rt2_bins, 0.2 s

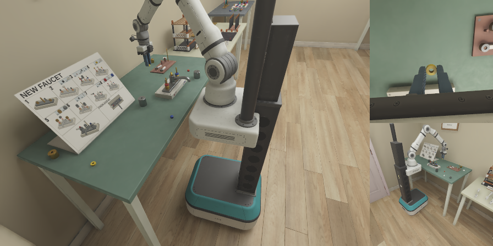R 561 -234 992, 1 0 -100, -8 -100 0, 20. Base. Camera -61 795 1457, 29 -71 -64, -95 -31 -8

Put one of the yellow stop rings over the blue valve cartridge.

0 92 126 138 128 128 128 216 128 128 128
